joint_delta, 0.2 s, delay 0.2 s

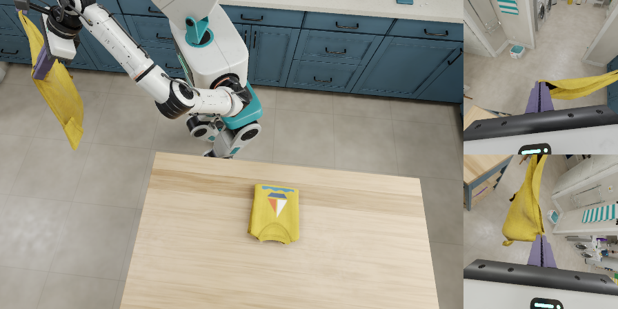R joints 129 31 -66 61 95 -98 -52, 555 -174 523, 62 36 -69, 77 -10 63, 3. L joints 138 16 -79 61 91 -97 45, 552 93 524, 70 -10 -70, -6 -100 8, 2. Torso joints 315. Base. Camera 303 771 1155, -17 -36 -92, -91 42 0

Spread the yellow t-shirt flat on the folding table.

R499501501499501501495497 L501499500499500499501498 B513502643
